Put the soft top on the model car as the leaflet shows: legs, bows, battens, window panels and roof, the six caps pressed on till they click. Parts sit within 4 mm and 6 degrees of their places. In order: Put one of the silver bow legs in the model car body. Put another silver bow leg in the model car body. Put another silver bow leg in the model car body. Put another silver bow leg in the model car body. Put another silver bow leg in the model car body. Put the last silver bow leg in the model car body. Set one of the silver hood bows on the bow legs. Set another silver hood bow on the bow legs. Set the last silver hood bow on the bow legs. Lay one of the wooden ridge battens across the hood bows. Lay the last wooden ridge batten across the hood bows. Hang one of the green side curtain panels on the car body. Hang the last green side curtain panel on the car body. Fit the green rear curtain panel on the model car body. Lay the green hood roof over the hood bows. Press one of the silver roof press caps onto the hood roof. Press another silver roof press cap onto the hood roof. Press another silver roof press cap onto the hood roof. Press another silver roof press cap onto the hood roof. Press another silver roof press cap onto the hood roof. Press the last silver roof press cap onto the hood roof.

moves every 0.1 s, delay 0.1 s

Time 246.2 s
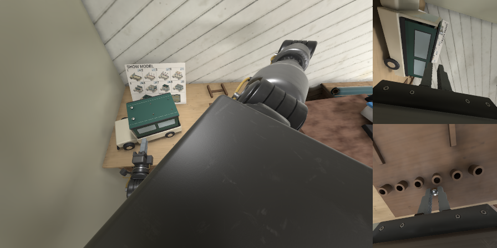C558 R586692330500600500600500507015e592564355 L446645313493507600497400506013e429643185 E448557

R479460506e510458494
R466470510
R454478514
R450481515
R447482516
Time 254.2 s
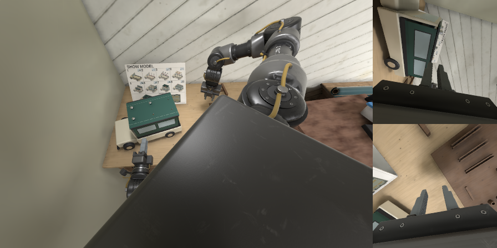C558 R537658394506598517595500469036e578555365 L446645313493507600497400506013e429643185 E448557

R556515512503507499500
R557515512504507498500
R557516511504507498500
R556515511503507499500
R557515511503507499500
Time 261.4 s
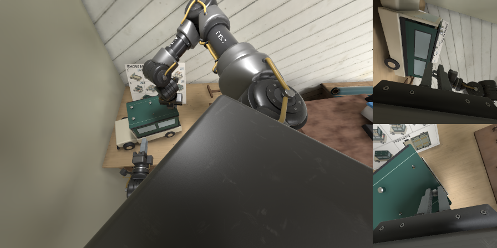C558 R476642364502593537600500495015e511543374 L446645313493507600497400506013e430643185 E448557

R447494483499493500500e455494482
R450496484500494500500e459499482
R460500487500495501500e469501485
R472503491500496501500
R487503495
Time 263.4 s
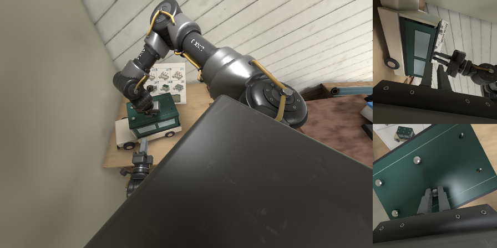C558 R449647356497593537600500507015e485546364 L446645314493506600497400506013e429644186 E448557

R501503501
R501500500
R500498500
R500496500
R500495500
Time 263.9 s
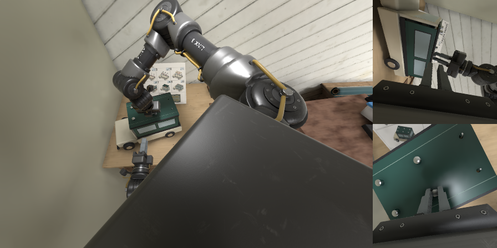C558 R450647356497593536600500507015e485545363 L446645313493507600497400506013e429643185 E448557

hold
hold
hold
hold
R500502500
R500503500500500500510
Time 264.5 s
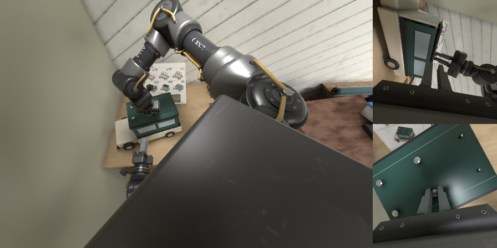C558 R450646356498593536600500507015e486545364 L446645313493507600497400506013e429643185 E448557

R500503499
hold
hold
R500498500
R500487500
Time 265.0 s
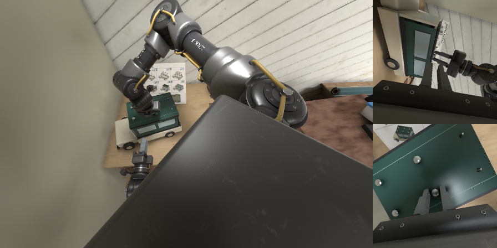C558 R450647356498593536600500507025e485546364 L446645313493507600497400506013e429643185 E448557

R502475500
R507468501
R514469503500501499500e513474503
R526481506500502499500
R538495510500503500511
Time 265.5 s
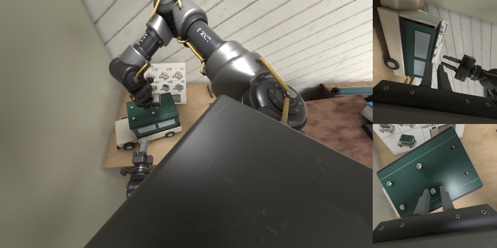C558 R453635357498593536600500506025e489537365 L446645313493507600497400506013e429644185 E448557

R549508513500504500500
R553512514500504500500
R555515514500504500500
R555515513500505500500
R554515512500505499500e549512511
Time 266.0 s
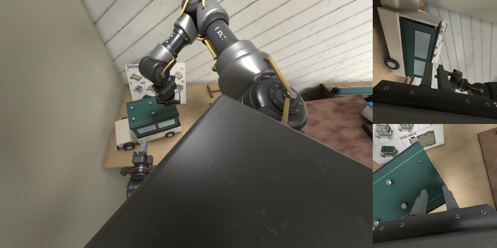C558 R478639363500593536600500500036e509539372 L446646313493507600497400506013e429643185 E448557

R554515512500504499500e552512508
R554515513500504500500e560512505
R555515513500504500500 Le500499500
R554515513500504500500e573522496
R555515513500505500500e580526489
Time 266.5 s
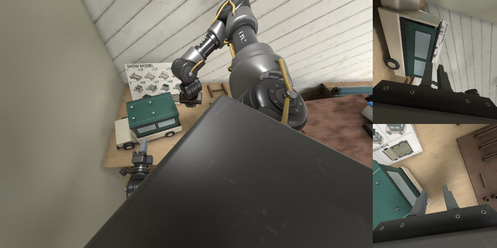C558 R506646369503593536600500492036e538545376 L446645313493507600497400506013e429644185 E448557

R555516513500505500500e582526481
R554515513500504500500e578519474
R555514513500504500500
R554514513501504500500
R554514513501504500500
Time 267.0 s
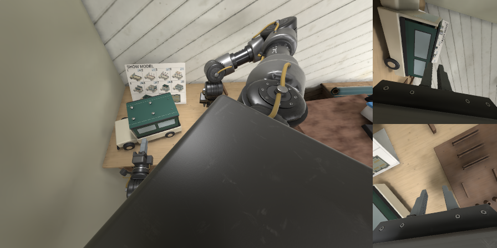C558 R533655376506593535599499484036e577556366 L446645313493507600497400506013e429643185 E448557

R553514513500504500500
R555515513500504501500
R554515513500504501500
R554514513500504500500
R554514513500504500500
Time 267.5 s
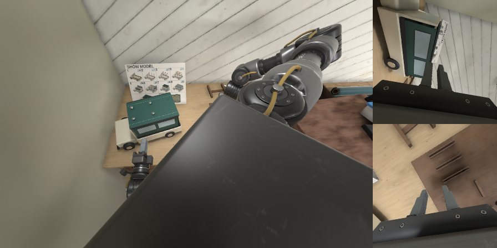C558 R561662383509593535597500477036e600555349 L446645313493507600497400506013e429643185 E448557

R553515513501504500500e514493485
R554515513501505500500e506491494
R554514513500505500500e499490502
R554514513500504500500e493491507
R554514514501504500500e486493514
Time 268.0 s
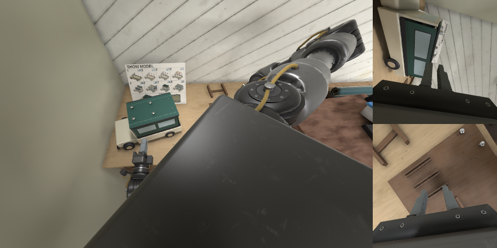C558 R589670390511593534595500469036e605551343 L446645313493507600497400506013e429643185 E448557

R554514513501504500500e481499519
R554514513500504500500e481506519
R554514513500504500500e479516521
R553514513500505500500
R554514513500505500500
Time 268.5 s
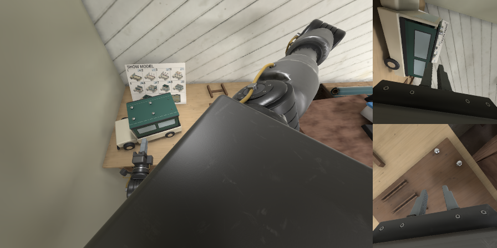C558 R616678397513593533593500462036e597553352 L446646313493507600497400506013e429644185 E448557

R550515513501504500500e483545507
R547515512501503499500
R541516508501503499500
R531515504500502500500
R516510500500502500500
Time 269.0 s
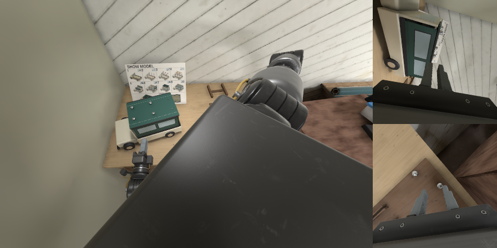C558 R639685402515593532590500457036e590574355 L446645313493507600497400507013e429643185 E448557

hold
hold
hold
hold
hold
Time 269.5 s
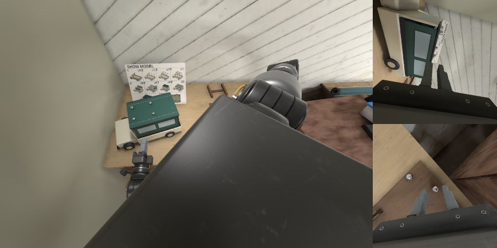C558 R641687402516593532590500456036e591582351 L446645313493507600497400506013e430643185 E448557

hold
R500500501
R500500501
hold
hold
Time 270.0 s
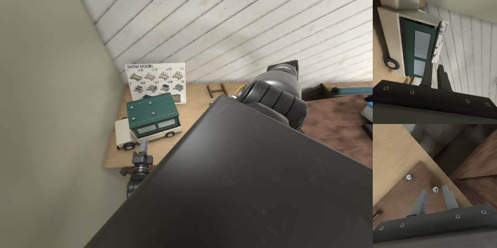C558 R641687403516593532590500456036e590582351 L446645313493507600497400506013e429643185 E448557

hold
R500505501500499500500
R500512502e504518488
R499519501e505530480
R500520502e505539472
R498517501500499500500e502539472
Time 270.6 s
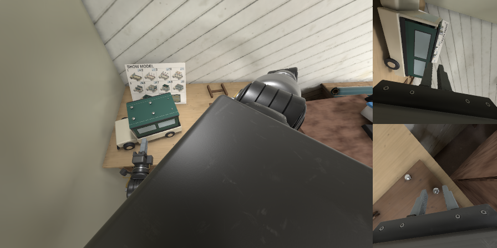C558 R641691403516593532590500456036e592589347 L446645313493507600497400506013e429643185 E448557

R501511499501500500500e500529479
Re499515489
R501501499
hold
R500500500500500500464
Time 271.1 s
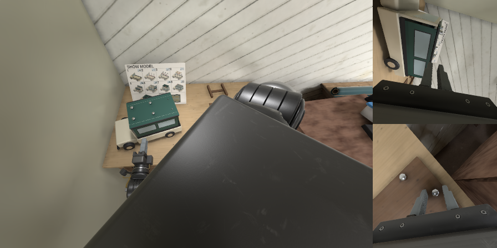C558 R641696403515593533590500457036e592601338 L446645313493507600497400506013e429643185 E448557

hold
hold
hold
hold
R500500500
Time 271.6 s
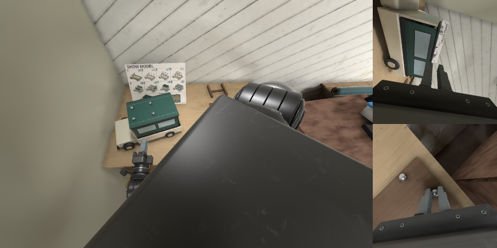C558 R641696403515593533590500457015e592601338 L446645313493507600497400506013e429643185 E448557

hold
hold
hold
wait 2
R499499500
hold
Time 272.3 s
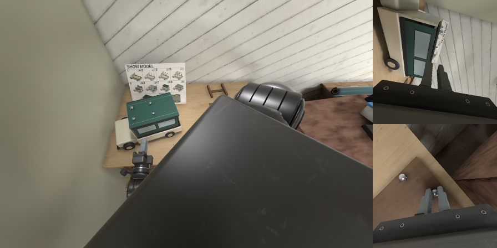C558 R641696403515593533590500457015e592601338 L446645313493507600497400506013e429643185 E448557

hold
hold
R497494501e500480516
R498486501e499463529
R502480500
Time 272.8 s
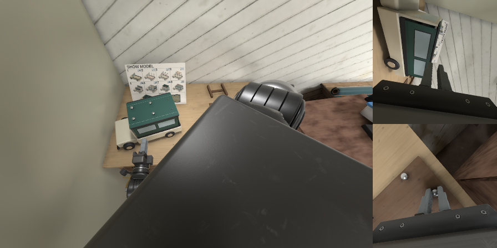C558 R640695404515593533590500457015e591599340 L446645313493507600497400506013e429644185 E448557

R498480498
R489475498499499500500
R479470497500498500500
R463474494500497500500
R449480492499496500500
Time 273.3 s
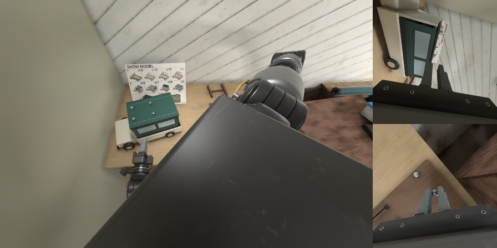C558 R635683403515593534591500458015e590574354 L446645313493507600497400506013e429643185 E448557

R441484492499495500500
R441485493499495501500
R441486494499495501500
R441485495499495500500
R442485495499494500500e501484498
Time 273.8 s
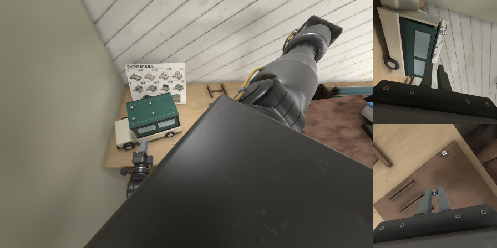C558 R606674400512593534594500466015e594551354 L446645313493507600497400506013e429643185 E448557

R442485495500495500500
R443486494500495500500
R442486494500495501500
R442486494500495501500
R442486493500495500500
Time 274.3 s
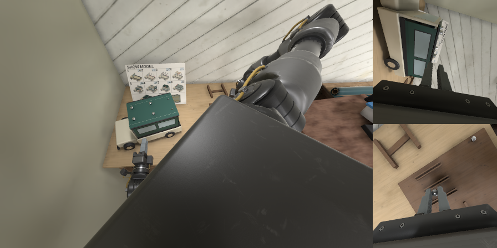C558 R577667397509593535597500475015e595546354 L446646313493507600497400506013e429643185 E448557

R442486494499495500500
R442485494499495500500
R442485494500495500500
R443486494500496500500
R443486494500496500500
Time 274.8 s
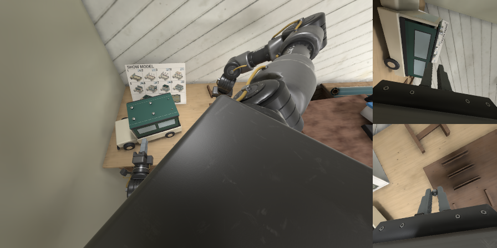C558 R548659393506593536599500484015e590551357 L446646313493507600497400506013e429643185 E448557

R442486493500495500500
R442486493500495499500
R442486494500495499500
R442485494500495500500e455521519
R443486493500495500500e450512519
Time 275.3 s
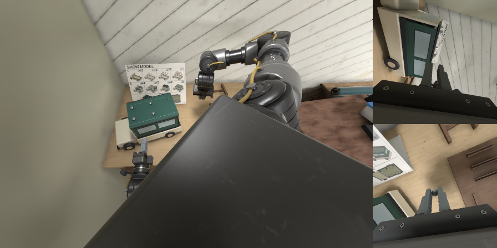C558 R518652390503593536600500492015e575564366 L446646313493507600497400506013e429643185 E448557

R444486493500495500500e446499519
R444486493500496499500e441488519
R445485494500496499500e440482515
R443484494500495499500e440480511
R444485494500495500500e444478507
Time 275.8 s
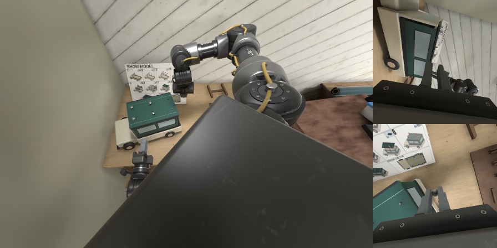C558 R490644387500593536600500500015e548563375 L446645313493507600497400506013e429643185 E448557

R448488494500496500500e446476503
R458493495500497500500e456479501
R471498496500497500500e469485499
R486501498e486493500
hold
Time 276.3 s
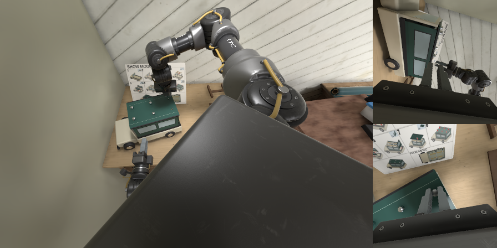C558 R469640385498593536600499507015e524553376 L446645313493507600497400506013e430643185 E448557

hold
hold
hold
R499505499
R499510499e497501501
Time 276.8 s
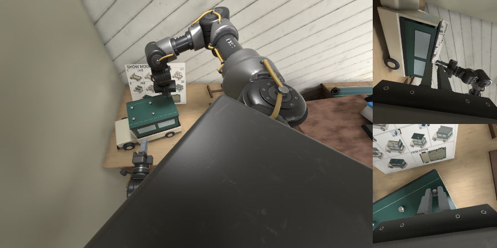C558 R468641385498593536600500507015e522552376 L446646313493507600497400506013e429643185 E448557

R500514500e496501501
R500514500e496502500
R500513500e498504501
R500510500e499503501
R501508499
